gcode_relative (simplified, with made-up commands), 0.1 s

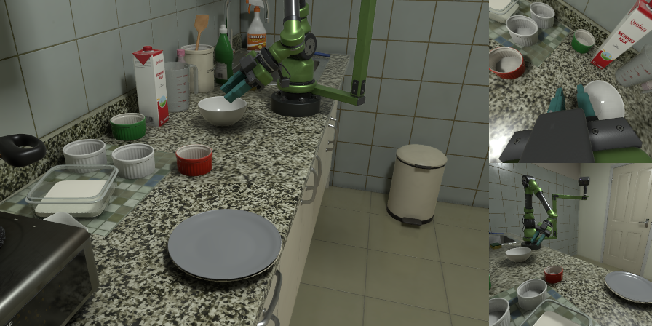R 344 46 139, 53 -55 -64, -38 -83 40, 26. Camera 1073 879 476, -62 -65 -45, -73 69 0

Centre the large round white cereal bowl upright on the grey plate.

G91 G1 X-6.1 Y-9.4 Z-5.4 A1.4 B-0.3 C-2.9 S26.2
